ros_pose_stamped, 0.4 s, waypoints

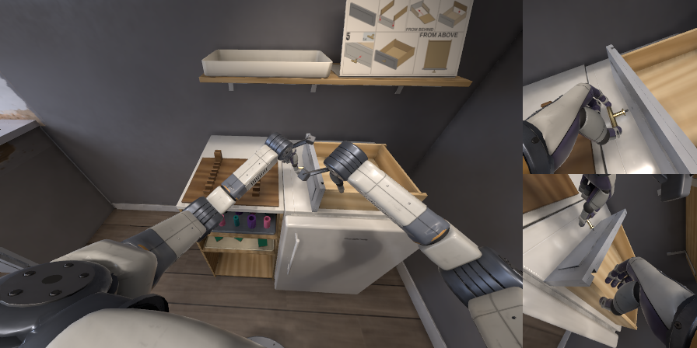R 619 -59 133, 14 -40 -91, 95 32 0, 29, tips 15 25 125, 21 69 126, 4 69 125, -13 69 122, -27 71 109. L 724 107 75, 13 -37 -92, -95 -32 0, 28, tips 16 -18 124, 15 -77 125, 6 -45 63, -10 -42 56, -22 -42 51. Base. Head 22 43. Camera 127 31 574, 68 27 -68, 37 -93 0
right_pose: {position: {x: 0.6190, y: -0.0592, z: 0.1326}, orientation: {x: 0.569, y: 0.793, z: -0.126, w: 0.177}}
right_gripper: {position: 0.0289}
right_thumb: {thumb_x: 0.0154, thumb_y: 0.0247, thumb_z: 0.1248}
right_index: {index_x: 0.0209, index_y: 0.0685, index_z: 0.1257}
right_middle: {middle_x: 0.0036, middle_y: 0.0686, middle_z: 0.1255}
right_ring: {ring_x: -0.0127, ring_y: 0.0692, ring_z: 0.1215}
right_little: {little_x: -0.0274, little_y: 0.0710, little_z: 0.1092}
left_pose: {position: {x: 0.7240, y: 0.1069, z: 0.0753}, orientation: {x: 0.797, y: -0.569, z: 0.165, w: 0.118}}
left_gripper: {position: 0.0284}
left_thumb: {thumb_x: 0.0156, thumb_y: -0.0176, thumb_z: 0.1242}
left_index: {index_x: 0.0149, index_y: -0.0770, index_z: 0.1254}
left_middle: {middle_x: 0.0060, middle_y: -0.0449, middle_z: 0.0628}
left_ring: {ring_x: -0.0105, ring_y: -0.0421, ring_z: 0.0560}
left_little: {little_x: -0.0219, little_y: -0.0416, little_z: 0.0513}
base: {forward: 0.0000, left: 0.0000, turn_left: 0.000}
head: {pan: 0.382, tilt: 0.749}

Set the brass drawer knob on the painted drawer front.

right_pose: {position: {x: 0.6189, y: -0.0594, z: 0.1326}, orientation: {x: 0.569, y: 0.793, z: -0.126, w: 0.177}}
right_gripper: {position: 0.0287}
right_thumb: {thumb_x: 0.0155, thumb_y: 0.0246, thumb_z: 0.1248}
right_ring: {ring_x: -0.0119, ring_y: 0.0688, ring_z: 0.1215}
right_little: {little_x: -0.0274, little_y: 0.0711, little_z: 0.1092}
left_pose: {position: {x: 0.7255, y: 0.1033, z: 0.0753}, orientation: {x: 0.798, y: -0.567, z: 0.165, w: 0.117}}
left_gripper: {position: 0.0133}
left_thumb: {thumb_x: 0.0161, thumb_y: -0.0350, thumb_z: 0.1212}
left_index: {index_x: 0.0167, index_y: -0.0595, index_z: 0.1224}
left_middle: {middle_x: 0.0060, middle_y: -0.0450, middle_z: 0.0627}
left_ring: {ring_x: -0.0107, ring_y: -0.0423, ring_z: 0.0557}
left_little: {little_x: -0.0213, little_y: -0.0408, little_z: 0.0514}
base: {forward: 0.0001, left: -0.0003, turn_left: 0.000}
